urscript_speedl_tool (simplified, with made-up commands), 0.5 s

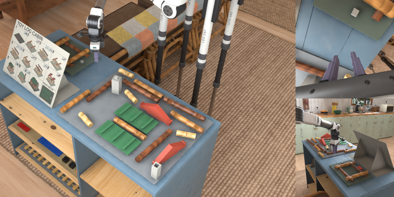R -216 1265 1597, 1 100 -1, -1 1 100, 30. Base. Camera 1360, 3 70 71, 100 -5 0

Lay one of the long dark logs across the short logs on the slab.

speedl(in_tool([-0.198, -0.133, -0.010, -0.01, 0.00, 0.64]), a=5)
rq_move(186)
set_base([0.000, 0.000, 0.000])
